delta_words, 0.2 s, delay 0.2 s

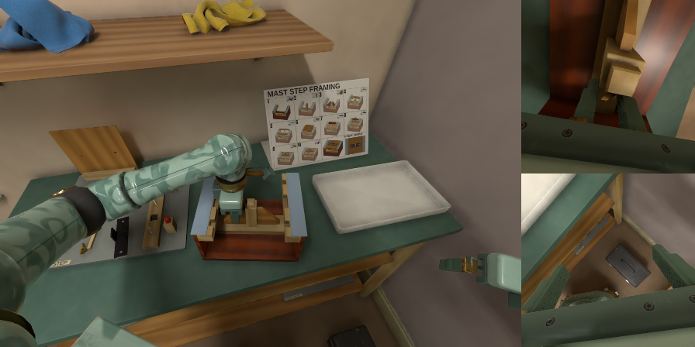R 417 444 159, 14 91 40, 94 1 -34, 110. L -65 506 344, -1 100 0, -2 0 -100, 25. Base. Head 20 46. Camera 587, 0 72 69, 100 0 0

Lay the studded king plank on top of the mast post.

R right 0 L left 3 up 53 near 3 ccw 5 tipright 1 open 27 B500500500
